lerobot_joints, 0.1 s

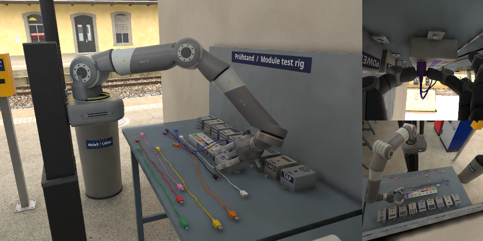R joints 33 76 -10 63 -99 -104 -29, 590 -200 56, 1 80 -60, -100 1 0, 16, tips 0 -23 157, 30 95 177, 0 16 161, -30 95 177. Torso joints 907. Base. Camera -35 -1163 554, 35 89 -28, 93 -38 -3
{"j1.pos": 33.1, "j2.pos": 76.0, "j3.pos": -9.8, "j4.pos": 63.1, "j5.pos": -99.1, "j6.pos": -104.0, "j7.pos": -29.4, "grip.pos": 10, "thumb_x.pos": 0.0, "thumb_y.pos": -22.6, "thumb_z.pos": 156.9, "index_x.pos": 30.3, "index_y.pos": 94.6, "index_z.pos": 176.6, "middle_x.pos": 0.0, "middle_y.pos": 16.3, "middle_z.pos": 161.2, "ring_x.pos": -30.3, "ring_y.pos": 94.6, "ring_z.pos": 176.5, "t1.pos": 907.5, "forward.pos": 0.0, "left.pos": 0.0, "turn_left.pos": 0.0}

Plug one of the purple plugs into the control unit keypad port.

{"j1.pos": 33.3, "j2.pos": 75.4, "j3.pos": -10.0, "j4.pos": 63.2, "j5.pos": -99.1, "j6.pos": -104.3, "j7.pos": -29.3, "grip.pos": 22, "thumb_x.pos": 0.0, "thumb_y.pos": -31.2, "thumb_z.pos": 157.4, "index_x.pos": 30.3, "index_y.pos": 108.1, "index_z.pos": 169.6, "middle_x.pos": 0.0, "middle_y.pos": 27.9, "middle_z.pos": 160.2, "ring_x.pos": -30.3, "ring_y.pos": 108.1, "ring_z.pos": 169.5, "t1.pos": 907.9, "forward.pos": 0.0, "left.pos": 0.0, "turn_left.pos": 0.0}
